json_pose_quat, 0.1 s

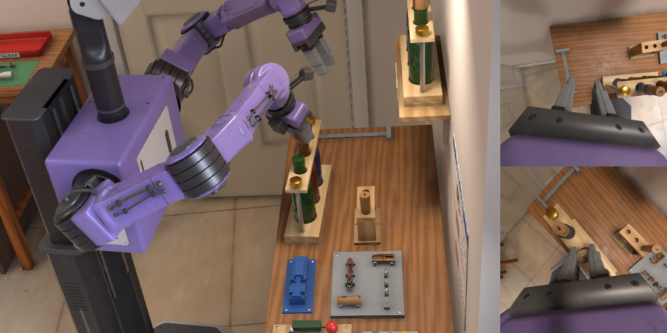R 411 166 214, 20 40 -89, 89 -45 -1, 21. L 426 404 252, 41 -9 -91, -21 -98 0, 34. Base. Camera 794 -1325 1288, -26 76 -60, 96 23 -13
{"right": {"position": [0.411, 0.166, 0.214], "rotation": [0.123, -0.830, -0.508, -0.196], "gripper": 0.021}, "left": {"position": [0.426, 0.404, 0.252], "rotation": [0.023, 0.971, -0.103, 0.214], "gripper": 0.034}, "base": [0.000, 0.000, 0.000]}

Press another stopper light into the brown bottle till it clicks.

{"right": {"position": [0.410, 0.166, 0.219], "rotation": [0.122, -0.830, -0.508, -0.194], "gripper": 0.001}}
